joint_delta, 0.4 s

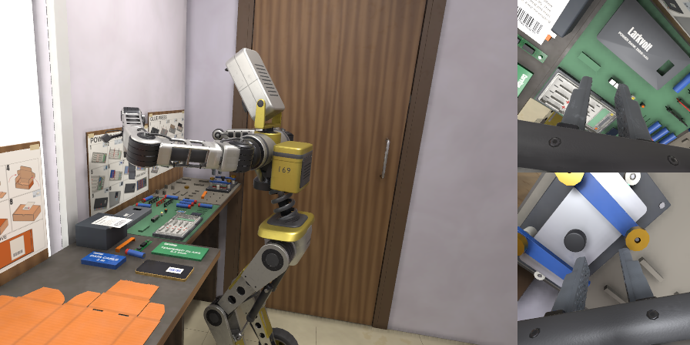R joints 89 64 -93 88 -90 86 44, 467 -384 82, 0 0 -100, 34 94 0, 34. L joints 98 57 -83 100 -83 103 -95, 440 280 201, 0 0 -100, 65 -76 0, 27. Torso joints 363. Base. Camera -417 1194 515, 36 -90 -23, -92 -39 7

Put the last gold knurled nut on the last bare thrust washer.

R481317507358495491649500 L500500500500501500500500 B500500500
